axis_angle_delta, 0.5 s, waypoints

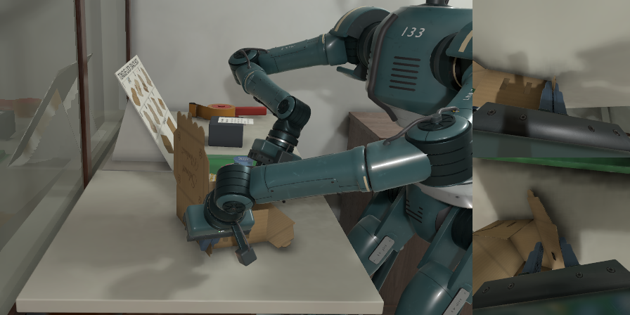R 373 -71 38, 44 21 -87, -89 -3 -46, 33. L 545 100 28, 1 -65 -76, 100 2 0, 1. Base. Camera 803 953 471, -33 -90 -29, -94 33 4

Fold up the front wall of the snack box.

right position: 3.4 0.3 1.9; rotation: 0.20 0.98 0.06 19.4; gripper: 1.5
left position: 0.0 0.0 -0.1; rotation: 0.99 0.04 -0.09 1.1; gripper: 0.0
